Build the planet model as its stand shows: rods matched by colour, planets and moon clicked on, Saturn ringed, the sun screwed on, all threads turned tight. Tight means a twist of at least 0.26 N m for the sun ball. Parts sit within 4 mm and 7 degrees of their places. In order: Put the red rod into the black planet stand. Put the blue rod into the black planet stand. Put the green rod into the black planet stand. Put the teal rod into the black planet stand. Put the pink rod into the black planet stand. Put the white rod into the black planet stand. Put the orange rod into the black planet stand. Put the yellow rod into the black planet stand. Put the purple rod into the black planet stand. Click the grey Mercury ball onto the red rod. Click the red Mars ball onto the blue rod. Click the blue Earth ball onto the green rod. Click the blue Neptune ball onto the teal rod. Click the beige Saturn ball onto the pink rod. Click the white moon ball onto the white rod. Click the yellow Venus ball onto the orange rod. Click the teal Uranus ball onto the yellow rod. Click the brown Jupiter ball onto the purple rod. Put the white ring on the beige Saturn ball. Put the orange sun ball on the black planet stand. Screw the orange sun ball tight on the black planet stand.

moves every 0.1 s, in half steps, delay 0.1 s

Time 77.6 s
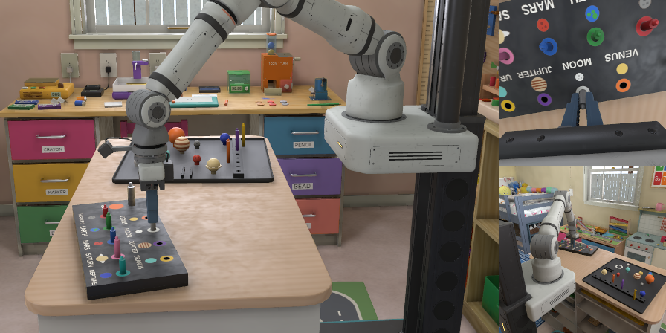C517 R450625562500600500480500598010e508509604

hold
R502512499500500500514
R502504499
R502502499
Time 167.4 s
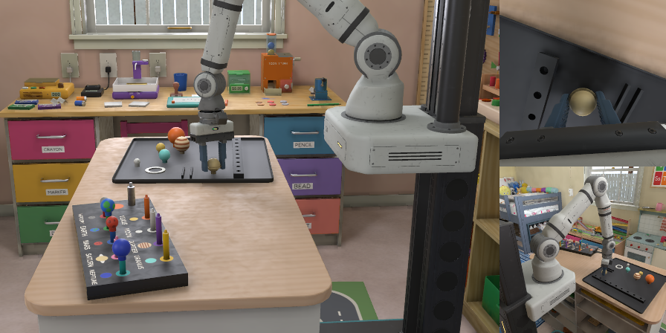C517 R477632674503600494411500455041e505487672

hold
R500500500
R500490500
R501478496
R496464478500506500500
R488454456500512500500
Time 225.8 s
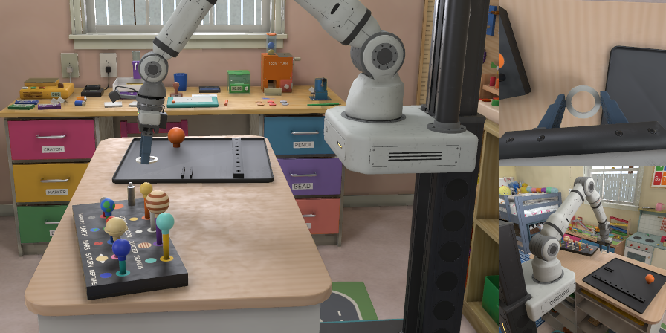C517 R435615636487599497480500598054e504488645

R501482394
R501482394
R502482396
R504482396
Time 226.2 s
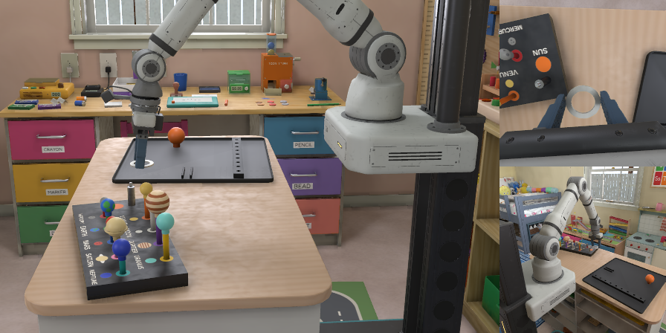C517 R435611613486599497480500598054e507489633

R504482396
R502480396
R502480396
R504482396
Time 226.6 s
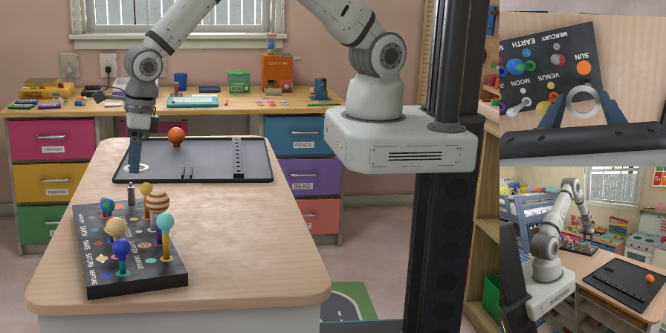C517 R435606591487599497480500598054e509491622

R503482394
R501480394
R502482396
R502484396
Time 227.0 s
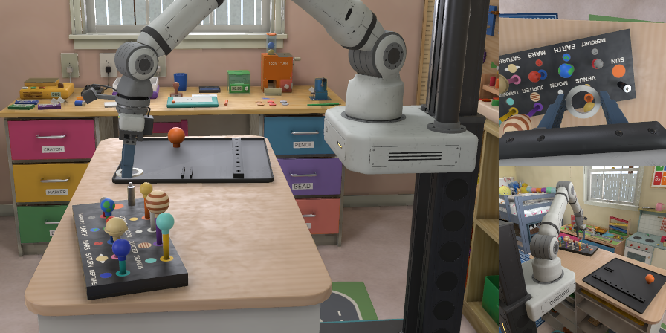C517 R435601566487599497480500598054e511498612

R503486394
R503490394
R502500396
R502516404
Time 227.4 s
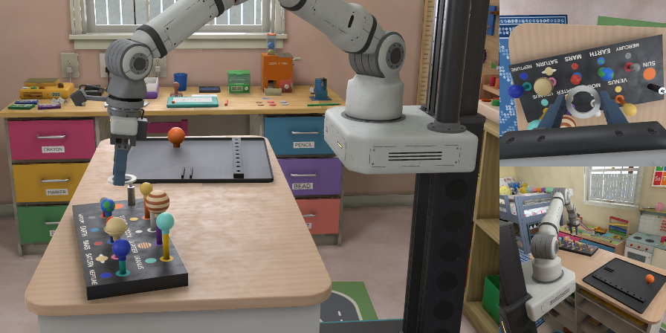C517 R436599543487599497480500598054e511510600

R501530417
R501540442
R501546465
R500538485
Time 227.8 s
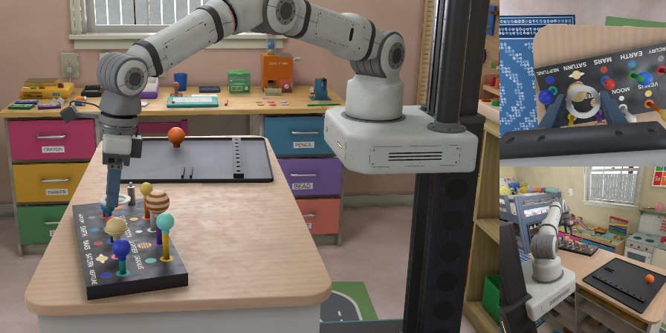C517 R436606530487599497480500598054e510526592

R499526496
R500512500
hold
hold
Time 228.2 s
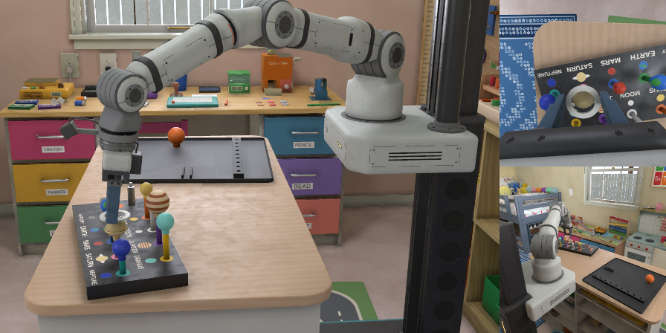C517 R436609529487599497480500598054e510528592

hold
R500508500
R500514500
R500520500
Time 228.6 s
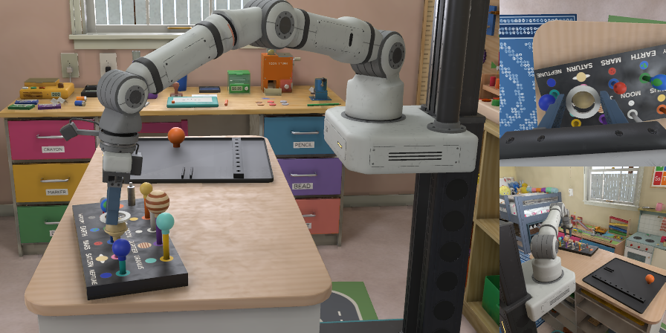C517 R436611529487599497480500598054e510529592

R500520500
R500518500
R500514500
R501510502
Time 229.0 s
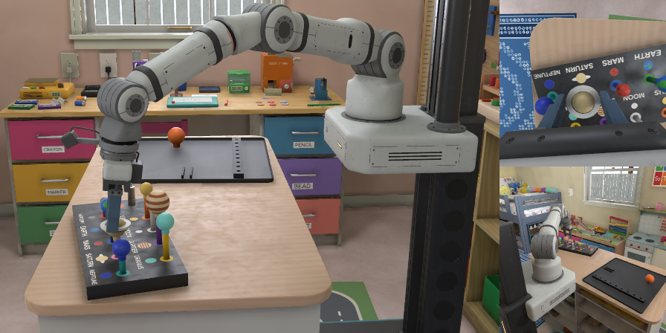C517 R436614529487599497480500598054e509531591

R501508502
R500506500
hold
hold
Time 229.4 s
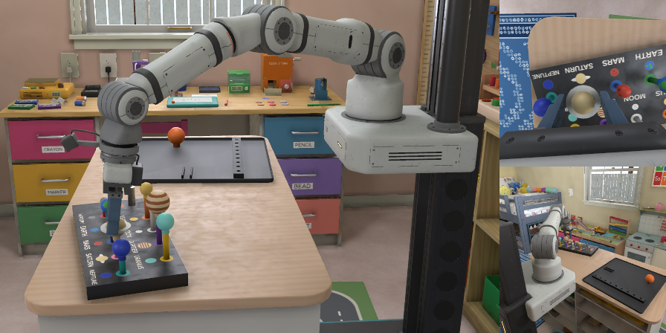C517 R436615529487599497480500598054e509531591

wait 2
R500504500500500500513
R500502500
R500502500500498500500
hold
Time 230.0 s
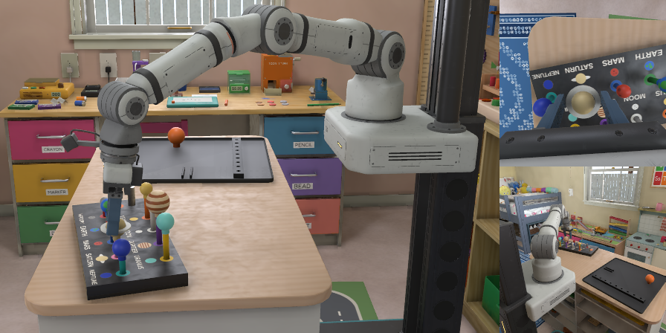C517 R436615529487599497479500598065e509531591

hold
R500498500
R501490502
R502478506
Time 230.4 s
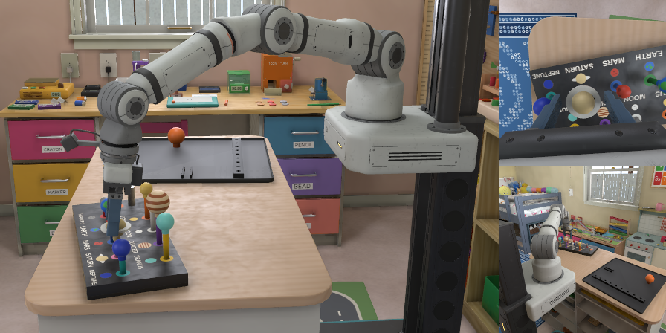C517 R436614529487599497479500598067e509530592

R502464524500496500500
R502454545500492500503
R501458574499488498500
R505470596501484498500
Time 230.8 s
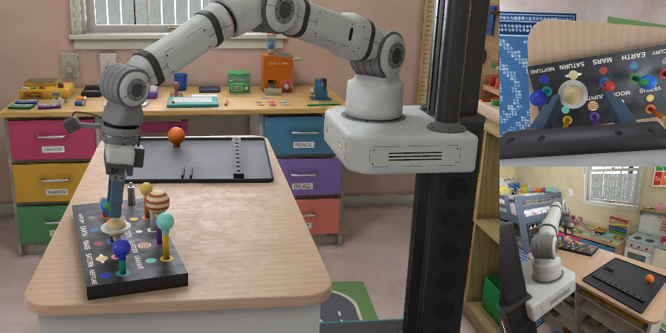C517 R436605541487599496472500596070e510516597

R504484609501482498500
R504494611501480498500
R504502611501480498500
R504506611501480498500
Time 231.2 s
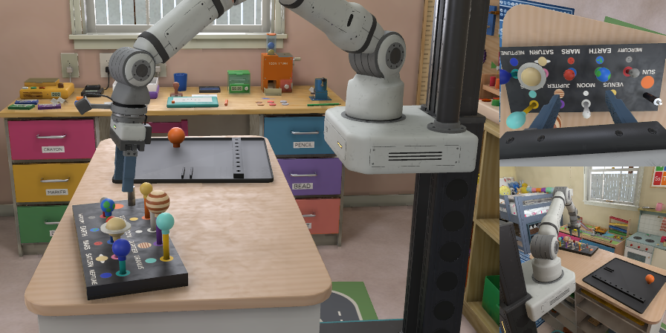C517 R437603562489599495460500592070e510499610

R504508611501480498500
R504508611501480498500
R504506611501482498500
R504506611501482498500
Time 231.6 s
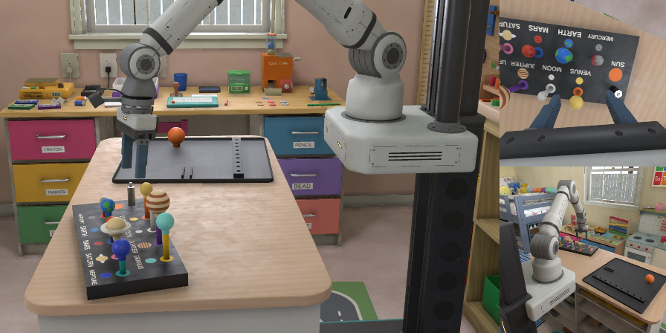C517 R438605589491599494446500584070e510491622

R504508611503480497500
R504508611504480499500
R504508611502480499500
R504506611501482498500
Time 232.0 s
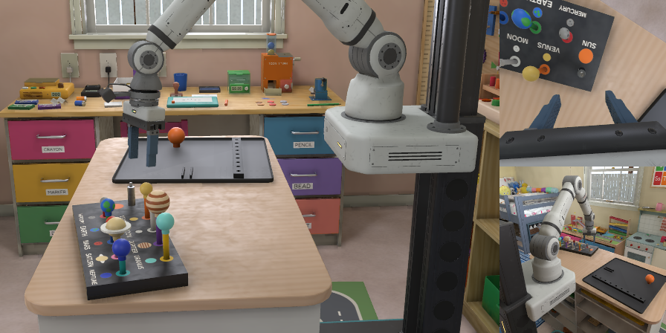C517 R439606609493600494435500576070e509486634

R504506611501482498500
R502506611502480499500
R502508611504480499500
R504508611503480497500
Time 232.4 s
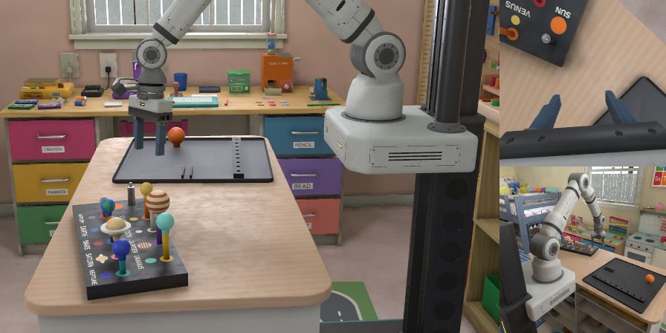C517 R440607636495600495424500565070e508484646

R504508611501480498500
R505508612502480499500
R505506612504482499500
R504506611504482499500
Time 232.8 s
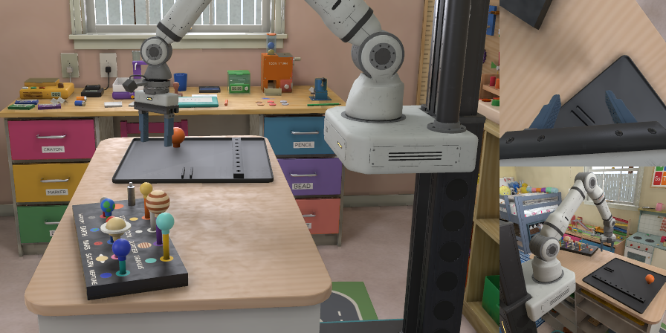C517 R441608657497600495416500555070e507483659

R502508611502480499500
R502508611502480499500
R502508611504480499500
R504508611504480499500
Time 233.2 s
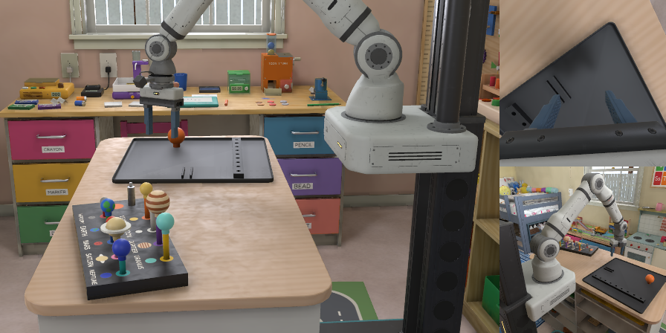C517 R442609683498600496408500540070e507485671

R504508611502482499500
R502506611502482499500
R504506611504480499500
R504508611504480499500
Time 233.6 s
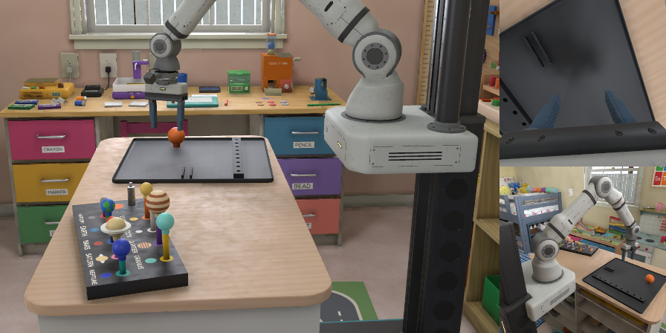C517 R443610704499600497404500528070e507488684

R505508612502482499500
R504510611502482499500
R501512607504482501500
R501516599504482501500
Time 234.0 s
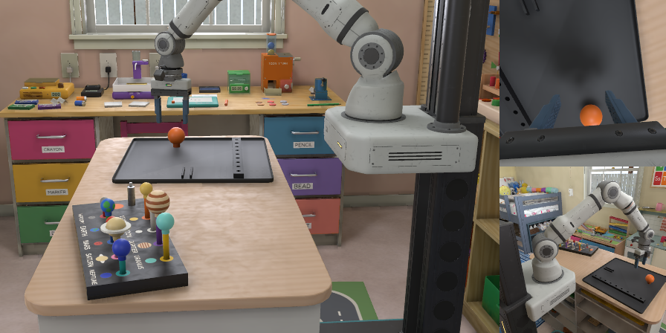C517 R444612730500600499401500513070e507494696

R503520582502486499500
R502522562502490499500
R501520537502494499500
R501518518502496499500
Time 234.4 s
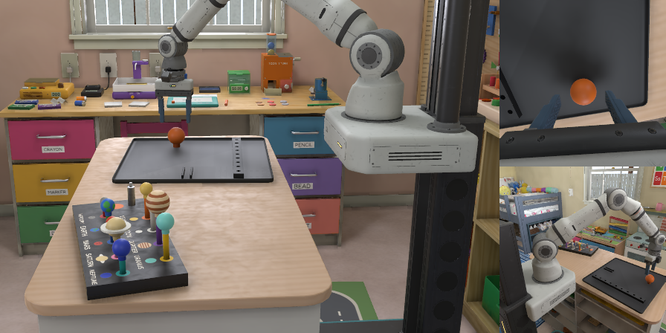C517 R444616741500600500400501506070e506501703

hold
R501506502
hold
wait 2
R499520498
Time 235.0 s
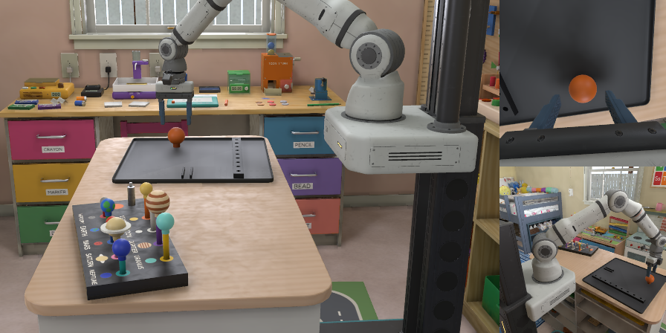C517 R444617742500600500400500506070e506502704

R499538498
R500554500500498500500
R500554500
R502542499
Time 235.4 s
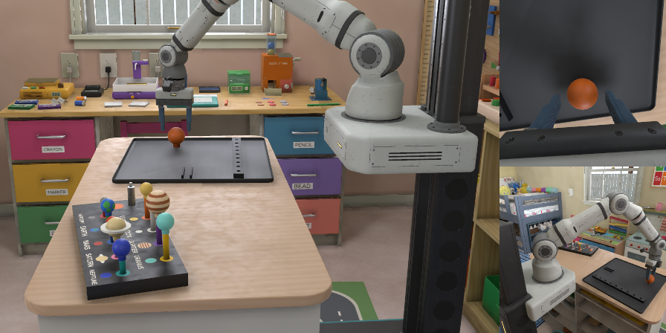C517 R444625742501600500400501505070e503507705

R500522500501500502460
R501508502501502502460
R501504502500502500460
R500502500500500500460
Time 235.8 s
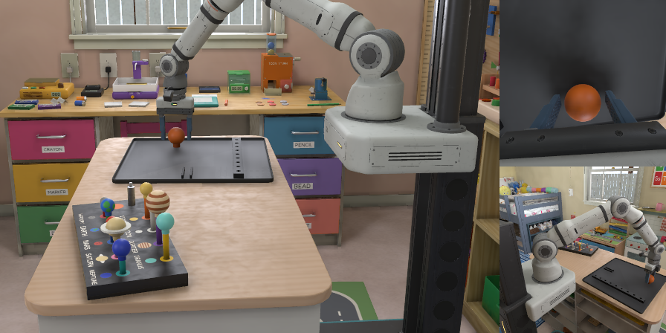C517 R444629742500600500400500506061e503509706

R499502498500500500460
R500502500500500500490
R500502500500500500490
R500502500500500500490
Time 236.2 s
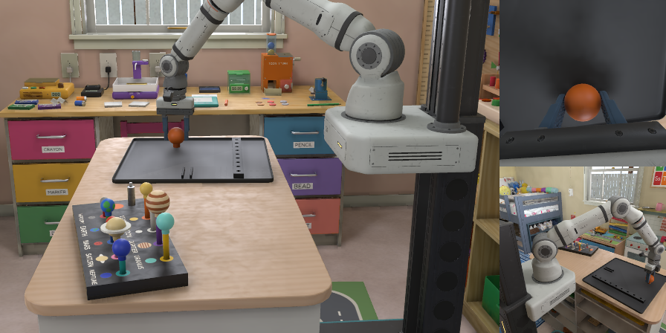C517 R444630742500600500400500506052e502509706

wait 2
R500500500
R500490500
R501478496
R499464480500494500500
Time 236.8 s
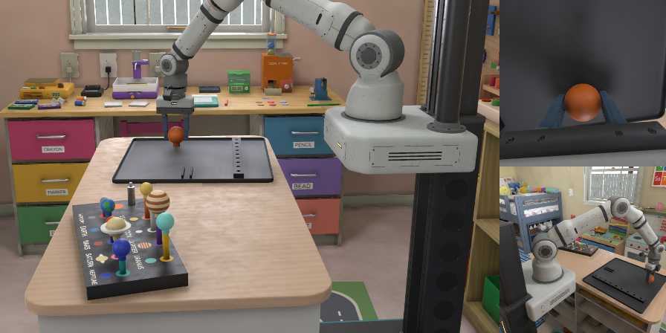C517 R444626741500600500400500505052e503507705

R498456459500486500500
R495456433500476500500
R495462410498468501500
R494472398500466500500
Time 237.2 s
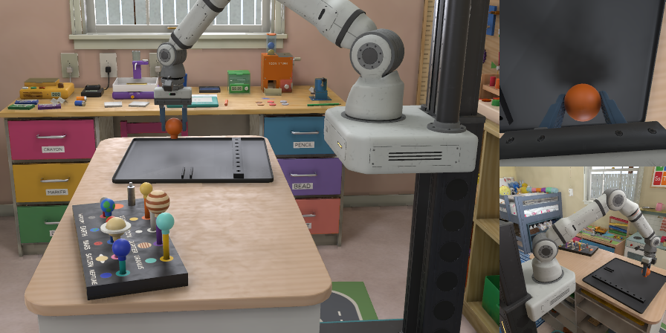C517 R443618729500600500401500489052e505498697

R493480396499464498500
R493486396499464498500
R491490397498464501500
R493492394498464501500
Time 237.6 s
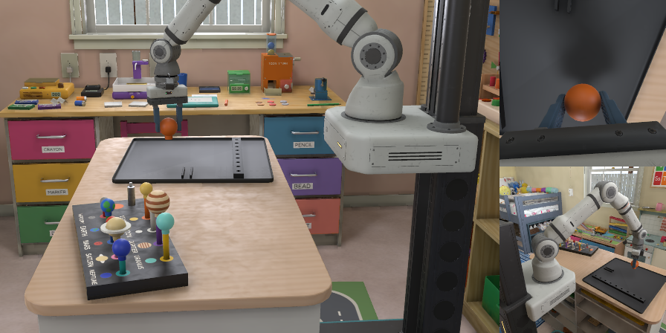C517 R441614704500600500408500461052e504492684

R493490394500464500500
R493490394500464500500
R493490394498464501500
R493492396498464501500
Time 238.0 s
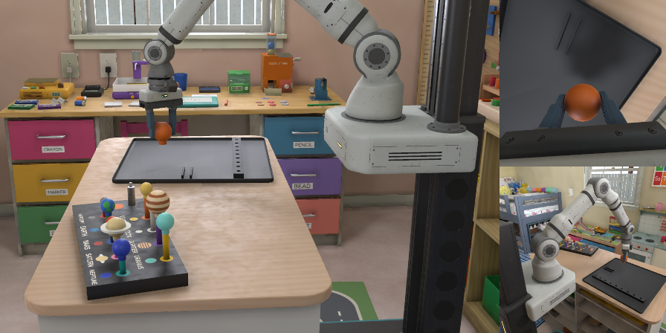C517 R440612681500600500422500438052e504488672

R493492396500464500500
R493490394500464500500
R493490394500464500500
R491490397498464501500
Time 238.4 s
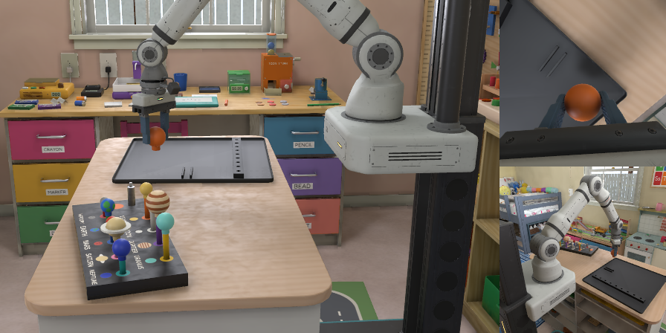C517 R438610661500600501439500421052e504487660

R491492397498464499500
R493492394499464498500
R493492394500464500500
R493490394500464500500
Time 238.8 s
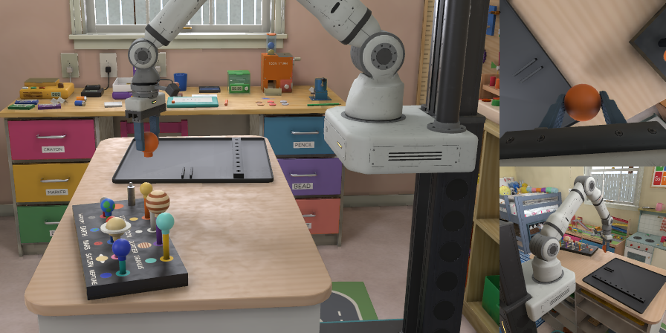C517 R436608639500600501462501408052e504488648

R493490396498464501500
R493492396498464501500
R493496396498464501500
R492498401500466500500
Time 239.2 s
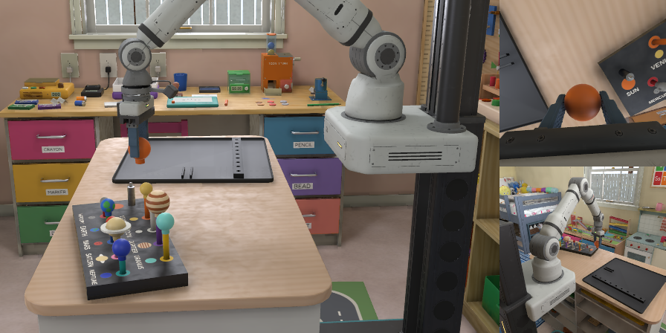C517 R435606617500600500488500401052e504490637

R493502409500468500500
R495508425500474500500
R497514441498480501500
R499516465498488501500
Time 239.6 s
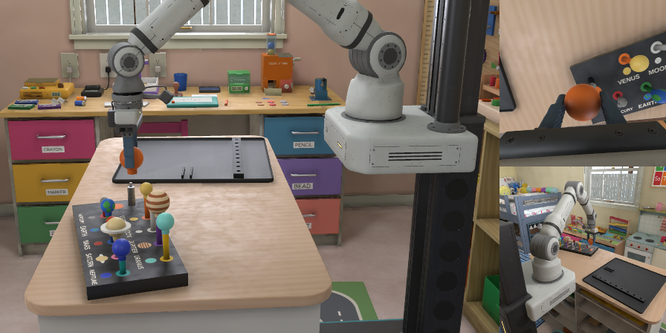C517 R433607600500600500508500400052e503496628

R498516486
hold
R500504500500500500500
hold
